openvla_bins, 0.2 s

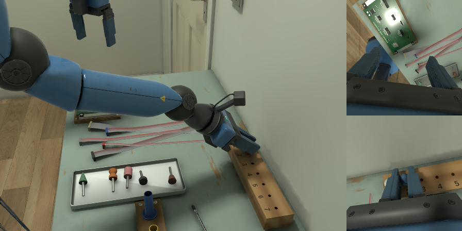R 186 69 795, 78 43 46, 15 58 -80, 18. L -212 -213 903, 3 80 60, 87 27 -41, 94. Base. Camera 596, 0 -81 -59

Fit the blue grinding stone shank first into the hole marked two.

128 131 130 128 128 128 0 128 128 128 128 128 128 255 128 128 128
